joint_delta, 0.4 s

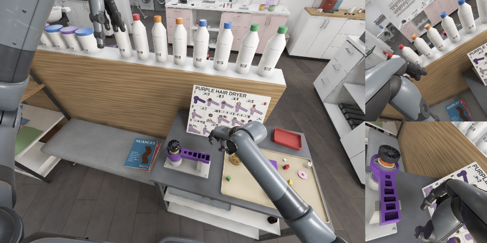R joints 10 28 -28 111 31 -66 -1, 532 -109 1022, 0 3 -100, 77 63 2, 19, tips 17 20 124, 25 68 125, 6 43 74, -13 40 66. L joints 59 59 -12 113 64 -112 43, 562 251 1471, 0 0 -100, -100 0 0, 96, tips 17 13 122, 29 -106 123, 6 -107 125, -18 -107 121. Torso joints 872. Base. Camera 128 8 1624, 66 7 -75, 10 -99 0

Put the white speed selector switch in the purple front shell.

R423524588498459534558495t500504500i500500500m500500501r500500500 L500500499500499500500500 B500500500
